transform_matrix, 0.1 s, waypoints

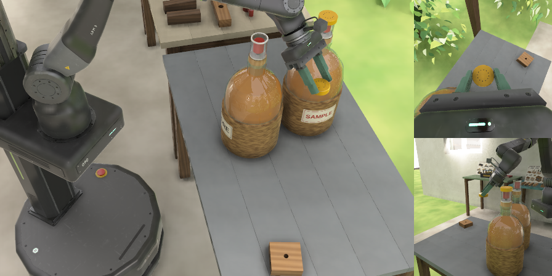R 687 288 335, 64 -15 -75, -23 -97 0, 49. Camera 861 -630 1171, -31 57 -76, 88 48 0
matrix: 0.735 -0.228 0.638 0.687 -0.170 -0.974 -0.152 0.288 0.656 0.003 -0.755 0.335; gripper: 0.049

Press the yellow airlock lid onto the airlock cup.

matrix: 0.749 -0.193 0.634 0.652 -0.146 -0.981 -0.126 0.291 0.647 0.001 -0.763 0.375; gripper: 0.040
